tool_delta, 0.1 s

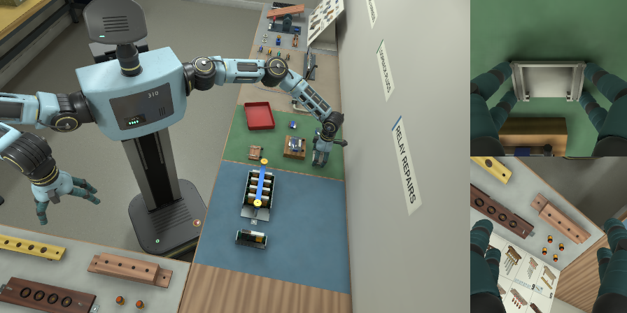R -413 720 393, 0 100 0, 88 0 47, 112, tips 19 -66 131, 19 66 131, -19 66 131, -19 -66 131. L 417 1037 833, 0 100 0, -19 0 -98, 70, tips 19 42 131, 19 -44 131, -19 -44 131, -19 43 131. Base. Camera 1051, 3 78 62, 100 -4 0

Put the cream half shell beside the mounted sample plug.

R500500500 L500500498500500500487t500501500i500499500m500499500r500501500 B500500500
